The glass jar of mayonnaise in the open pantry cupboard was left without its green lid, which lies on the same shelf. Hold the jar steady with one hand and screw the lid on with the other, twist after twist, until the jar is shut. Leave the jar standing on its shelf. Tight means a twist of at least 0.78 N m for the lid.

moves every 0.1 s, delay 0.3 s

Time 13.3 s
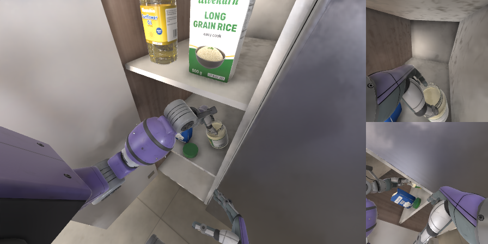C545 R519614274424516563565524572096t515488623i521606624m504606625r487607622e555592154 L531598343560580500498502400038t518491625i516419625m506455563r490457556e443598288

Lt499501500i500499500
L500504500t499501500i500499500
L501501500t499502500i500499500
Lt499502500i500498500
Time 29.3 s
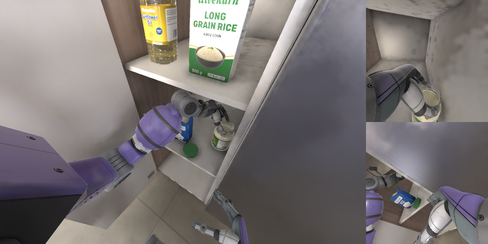C545 R519614274424516563565524572096t515488623i521606624m504606625r487607622e555592154 L544598343559576473459500409038t515491625i516418625m506456570r490460562e449594295

L500493500
L500489500500498500500t503467494m500500497r500499498
L499486500500496499500
L495488499501490499500
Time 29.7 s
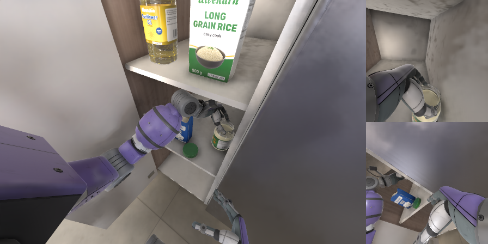C545 R519614274424516563565524572096t515488623i521606624m504606625r487607622e555592154 L544597343558577473459500409038t514491625i515418625m506456566r490459558e449594295

L490490499501484500500t506467494m500499498r500499499
L485493498500481500500
L482495498500480500500
L480498497500480500500
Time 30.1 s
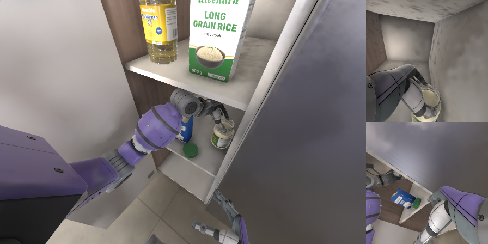C545 R519613274424516563565524572096t515488623i521606624m504606625r487607622e555592154 L541593343562576484475500403039t514491625i515418625m506455563r490458557e449596293

L481498497500481500500
L485499497500481500500
L490500497500481500500
L494504498500487500500
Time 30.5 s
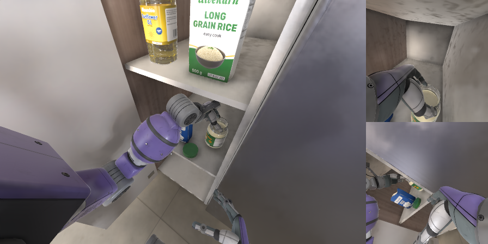C545 R519614274424516563565524572096t515488623i521606624m504606625r487607622e555592154 L534593342565576500500500400039t514491625i515418625m506455563r490458556e449600285

L498506499
L499508500500499501500e496501497
L500507500e495501498
L499504500e496501499
